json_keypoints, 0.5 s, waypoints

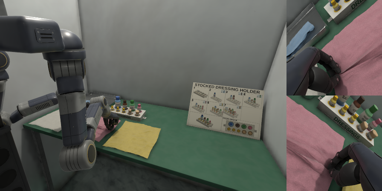R 355 -187 15, -8 0 -100, 100 -6 -8, 0, tips 16 46 121, 23 53 125, 6 50 123, -11 43 56, -22 42 51. L 369 26 15, -8 0 -100, -100 5 8, 0, tips 16 -40 122, 24 -54 124, 6 -53 123, -10 -43 56, -22 -42 51. Base. Camera -319 -621 541, 89 29 -36, 32 -95 3
{"right": {"points": [364.3, -187.4, 134.5, 345.1, -186.5, 15.7, 365.0, -187.7, 14.1], "thumb": [16.4, 46.3, 121.0], "index": [22.9, 52.8, 124.7], "middle": [6.0, 50.2, 122.9], "ring": [-10.5, 42.7, 56.1], "little": [-21.9, 41.8, 50.8]}, "left": {"points": [378.2, 26.0, 134.3, 359.1, 26.2, 15.4, 379.0, 25.1, 13.9], "thumb": [15.9, -40.3, 122.1], "index": [23.7, -53.8, 124.4], "middle": [6.4, -53.4, 123.0], "ring": [-9.8, -43.3, 56.3], "little": [-21.9, -41.9, 51.0]}, "base": [0.0, 0.0, 0.000]}

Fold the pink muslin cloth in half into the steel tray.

{"right": {"points": [363.9, -187.5, 140.6, 343.8, -186.8, 21.8, 363.8, -187.9, 20.2], "thumb": [17.1, 56.9, 116.8], "index": [21.6, 44.4, 121.7], "middle": [5.0, 44.2, 120.7], "ring": [-10.7, 42.9, 56.0], "little": [-21.2, 41.0, 51.2]}, "left": {"points": [377.4, 25.3, 141.1, 357.8, 25.8, 22.3, 377.7, 24.7, 20.6], "thumb": [16.9, -53.3, 117.1], "index": [21.6, -44.8, 121.6], "middle": [5.4, -47.9, 121.0], "ring": [-9.9, -43.0, 56.7], "little": [-21.5, -41.2, 51.2]}, "base": [0.0, -0.3, 0.000]}
